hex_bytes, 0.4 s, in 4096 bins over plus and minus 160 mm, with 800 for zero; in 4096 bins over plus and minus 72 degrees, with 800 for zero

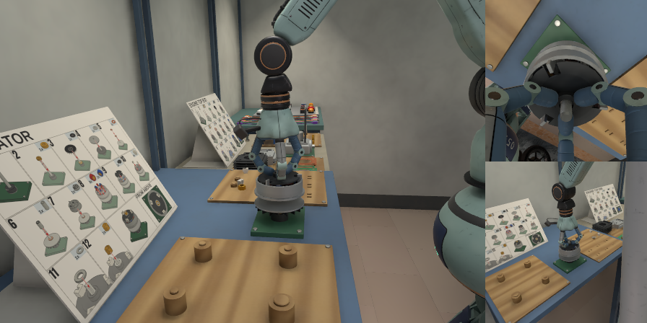R 69 239 710, 4 100 2, -3 -2 100, 20, tips 0 -18 132, 16 9 132, -15 9 131. Base. Camera 342, -1 27 96, 100 4 0

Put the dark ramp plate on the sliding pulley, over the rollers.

800800800800800800BE180077980F88784C81377D853810800800800
